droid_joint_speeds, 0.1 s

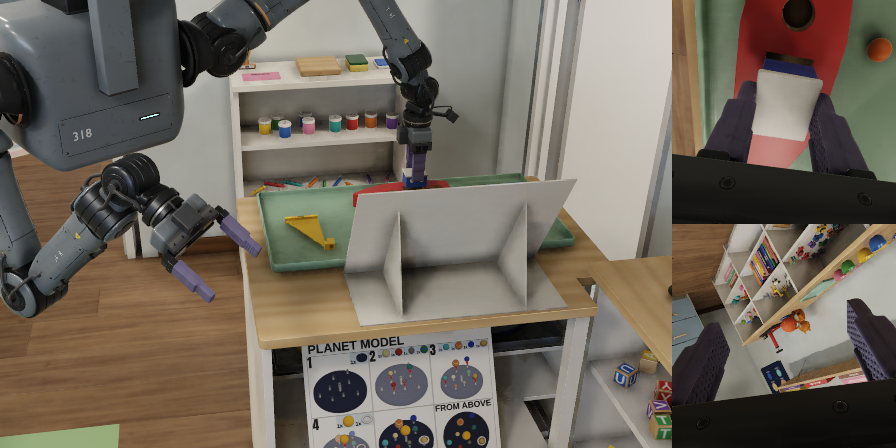R joints 8 -3 -21 133 -8 -84 30, 506 -48 1045, 77 32 -54, -16 93 32, 94. L joints -13 121 -68 97 -7 24 -22, 142 716 847, 0 0 -100, 86 -51 0, 43. Torso joints 385. Base. Camera 1474 -658 1746, -67 57 -48, 65 76 0

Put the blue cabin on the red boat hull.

[0.00, 0.00, 0.00, 0.00, 0.00, 0.00, 0.00, 0.00, -0.02, -0.06, 0.02, -0.03, -0.01, -0.03, -0.01, 0.65, 0.000, 0.000, 0.000, 0.00]
